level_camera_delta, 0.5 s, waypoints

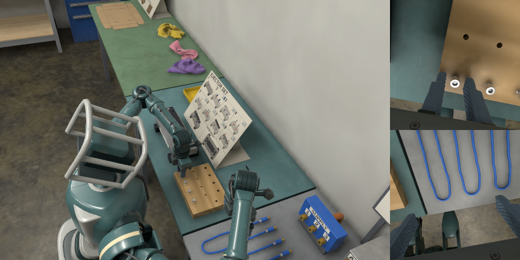R 173 893 532, 0 100 0, 40 0 -92, 110. L -10 1083 883, 0 100 0, 38 0 -92, 26. Base. Camera 1140, 3 68 73, 100 -5 0

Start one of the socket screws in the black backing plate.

L500500500500500500474 B500500500
